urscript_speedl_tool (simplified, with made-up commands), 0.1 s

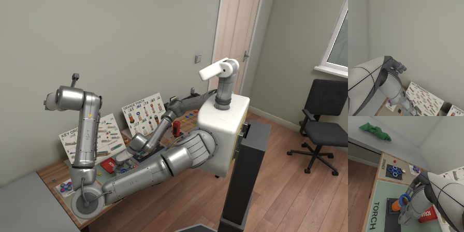R -256 1062 1027, 1 100 0, -95 1 -31, 21, tips 15 23 122, 18 74 123, 7 48 69, -11 45 62. L -422 503 867, 7 62 78, 100 -5 -6, 104, tips 9 10 133, 25 -112 135, 6 -113 135, -11 -113 131. Base. Camera 1152, 3 53 85, 100 -5 0

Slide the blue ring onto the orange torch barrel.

right: speedl(in_tool([0.001, 0.001, 0.020, 0.00, 0.00, 0.00]), a=5)
right: rq_move(240)
right: set_thumb([0.000, 0.000, 0.000])
right: set_index([0.000, 0.000, 0.000])
right: set_middle([0.000, 0.000, 0.000])
right: set_ring([0.000, 0.000, 0.000])
left: speedl(in_tool([0.000, 0.000, 0.000, 0.00, 0.00, 0.00]), a=5)
left: rq_move(0)
left: set_thumb([0.000, 0.000, 0.000])
left: set_index([0.000, 0.000, 0.000])
left: set_middle([0.000, 0.000, 0.000])
left: set_ring([0.000, 0.000, 0.000])
set_base([0.000, 0.000, 0.00])
